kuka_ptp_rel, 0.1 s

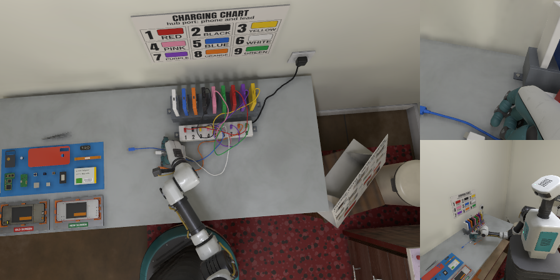R joints 9 12 83 12 -44 43, 550 -293 839, 31 41 -85, 82 -57 3, 15, tips 17 25 106, 18 67 107, 6 43 74, -10 40 66, -21 39 59. Torso joints 430. Base. Camera 300 -368 2091, 14 -9 -99, -56 -83 -1

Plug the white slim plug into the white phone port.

GRIP(13.5)
SET_thumb({thumb_x 0.1, thumb_y 1.7, thumb_z 0.8})
SET_index({index_x -0.8, index_y 1.8, index_z 1.9})
SET_middle({middle_x 0.0, middle_y 0.0, middle_z 3.0})
SET_ring({ring_x -1.0, ring_y 0.0, ring_z 2.0})
SET_little({little_x 1.0, little_y 0.0, little_z 1.0})
